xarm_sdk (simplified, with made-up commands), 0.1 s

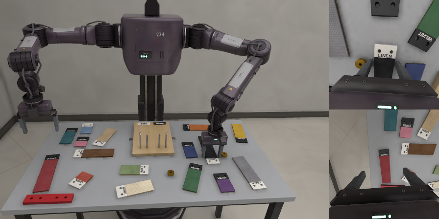R 389 -469 1021, 0 0 -100, -11 99 0, 110. L 389 266 854, 0 0 -100, -2 -100 0, 67. Base. Camera 1238 -56 1553, -88 10 -47, 9 100 3
right.set_servo_cartesian([388.7, -469.3, 1021.0, 179.9, 0.2, -173.9])
right.set_gripper_position(850)
left.set_servo_cartesian([389.5, 266.4, 853.9, 179.8, 0.1, -1.3])
left.set_gripper_position(518)
base.move(0.0, 0.0, 0.0)

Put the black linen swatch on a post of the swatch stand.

right.set_servo_cartesian([388.9, -469.3, 1020.9, 179.9, 0.1, -173.9])
left.set_servo_cartesian([390.2, 266.7, 854.5, 179.8, 0.1, -1.3])
left.set_gripper_position(209)
base.move(-0.2, 0.0, 0.0)
